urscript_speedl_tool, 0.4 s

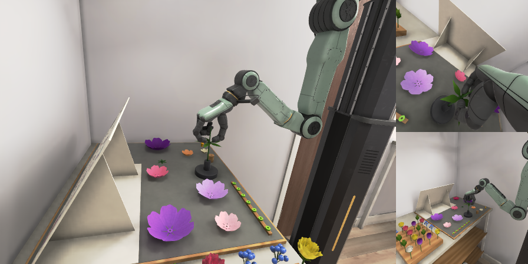R 63 251 666, 0 100 1, -97 0 -26, 8, tips 22 37 129, 24 75 131, 8 52 88, -14 49 79. Base. Camera 391, 3 31 95, 100 -9 0

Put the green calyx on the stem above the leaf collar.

speedl(in_tool([0.000, -0.001, -0.094, 0.00, 0.00, 0.00]), a=5)
rq_move(237)
set_thumb([0.000, 0.000, 0.000])
set_index([0.000, 0.000, 0.000])
set_middle([0.000, 0.000, 0.003])
set_ring([0.000, 0.000, 0.000])
set_base([0.000, 0.000, 0.000])
